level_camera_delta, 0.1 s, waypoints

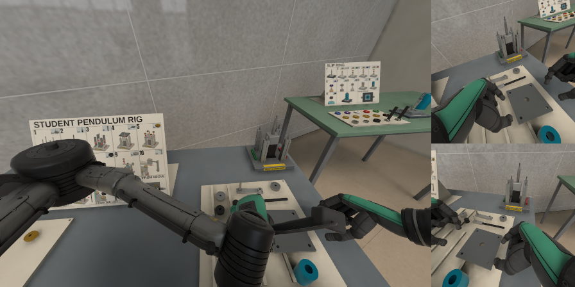R 258 378 177, -59 81 -4, -4 2 100, 21, tips 15 22 125, 15 72 126, 7 44 74, -10 40 66, -22 39 60. L 111 364 169, 40 92 1, 6 -2 -100, 21, tips 15 -21 124, 15 -72 125, 6 -43 74, -10 -40 66, -22 -39 59. Base. Head 6 21. Camera 1208, -2 57 82, 100 3 0

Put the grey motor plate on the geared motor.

R499500500500500499500t500500500i500500500m500500500l501500500 L498501501500501501500t500500500i500501500m500500500r500500499l501500500 B500500500
